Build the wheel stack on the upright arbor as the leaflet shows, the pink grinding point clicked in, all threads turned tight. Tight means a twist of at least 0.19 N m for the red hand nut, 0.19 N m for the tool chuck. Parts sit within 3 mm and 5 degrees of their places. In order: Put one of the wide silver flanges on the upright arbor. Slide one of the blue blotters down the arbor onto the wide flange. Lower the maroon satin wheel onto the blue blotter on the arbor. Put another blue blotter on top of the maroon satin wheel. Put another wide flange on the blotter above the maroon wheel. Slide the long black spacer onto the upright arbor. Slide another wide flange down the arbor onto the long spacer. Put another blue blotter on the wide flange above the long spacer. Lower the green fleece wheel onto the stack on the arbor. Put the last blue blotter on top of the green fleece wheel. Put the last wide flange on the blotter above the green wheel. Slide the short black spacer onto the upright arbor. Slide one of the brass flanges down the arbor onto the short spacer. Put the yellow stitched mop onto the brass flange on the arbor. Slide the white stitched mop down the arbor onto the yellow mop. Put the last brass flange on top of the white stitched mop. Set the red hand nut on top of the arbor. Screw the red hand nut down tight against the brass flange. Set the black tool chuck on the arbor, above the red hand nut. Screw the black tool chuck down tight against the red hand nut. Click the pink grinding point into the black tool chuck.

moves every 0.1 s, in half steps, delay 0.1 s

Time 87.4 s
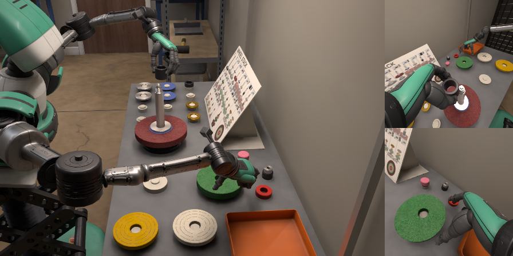C532 R530674458486594531591500541096t515488623i524605624m506606625r490540566l479539560e439618397 L470620544481588456408500540038t516482624i524428625m505428625r490457556l478458551e387600614

L493506477
L496518493
L498518501
L500512500
hold
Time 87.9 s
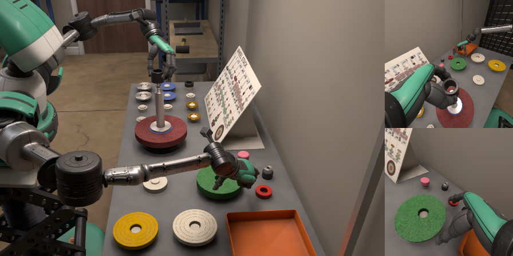C532 R530674458486594531591500541096t515488623i524605624m506606625r490540566l479539560e439618397 L469622539479587456409499542038t516482624i524428625m505428625r490457556l478458551e387601614

Lt502470492
hold
hold
L499512503501502497500
L501526502503502496500
